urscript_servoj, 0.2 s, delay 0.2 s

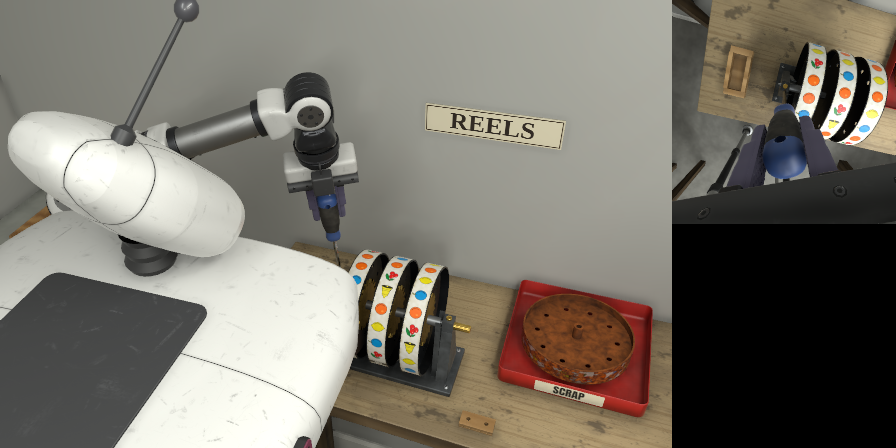R joints -69 117 51 120 56 100 -89, 579 -24 365, 19 0 -98, 41 -91 8, 31. Torso joints 654. Base. Camera -238 -374 1009, 74 30 -60, 34 -94 -6
servoj([-1.1994, 2.0457, 0.8974, 2.0864, 0.9775, 1.7519, -1.5582])
rq_move(182)
set_torso([0.654])
set_base([0.000, 0.000, 0.0000])

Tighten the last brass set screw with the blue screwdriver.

servoj([-1.1963, 2.0178, 0.9450, 2.1583, 1.0186, 1.7003, -1.7752])
rq_move(205)
set_base([0.000, 0.000, 0.0005])
